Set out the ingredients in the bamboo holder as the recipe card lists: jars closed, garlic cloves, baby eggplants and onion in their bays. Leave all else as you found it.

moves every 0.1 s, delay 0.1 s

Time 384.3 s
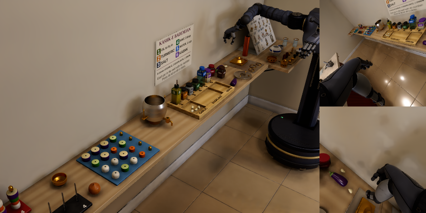C533 R636747869505600507416500554018t515523624i515571626m506543574r490540566l478539560e696698923 L727708730500600500586500552096t515512623i521394624m504394625r487393622l472396602e810704717

hold
hold
R500512500
R500525500
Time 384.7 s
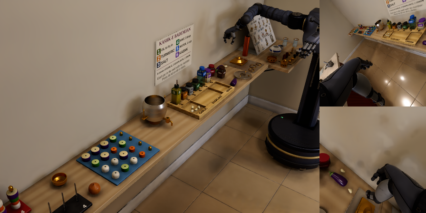C533 R636747870505600507416500554018t515523624i515571626m506543574r490540566l478539560e696698923 L727708731500600500586500552096t515512623i521394624m504394625r487393622l472396602e810704717

R500536500
R500543500
R500546500
R500545500
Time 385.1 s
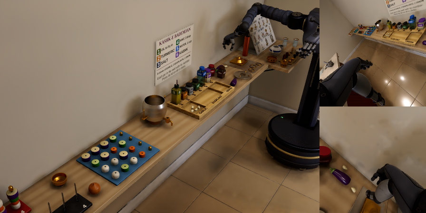C533 R636762870505600507416500554018t515523624i515571626m506543574r490540566l478539560e695698922 L727708731500600500586500552096t515512623i521394624m504394625r487393622l472396602e810704717

R500541500
R501537501
R501528500500499500500
R500518500
